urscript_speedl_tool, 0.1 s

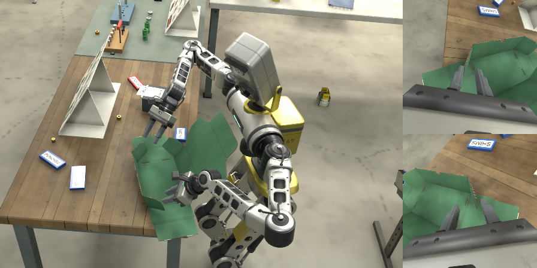R -116 1246 1433, -44 71 -55, -72 9 69, 50. L -31 1243 1119, -66 72 24, 24 -11 97, 28. Base. Camera 2199, 5 65 76, 100 -7 0

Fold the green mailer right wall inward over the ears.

speedl(in_tool([-0.035, 0.025, -0.007, 0.58, -0.40, -0.95]), a=5) # right
rq_move(127) # right
speedl(in_tool([0.087, 0.004, -0.118, 0.21, -0.62, -0.37]), a=5) # left
rq_move(197) # left
set_base([0.000, 0.000, 0.00])
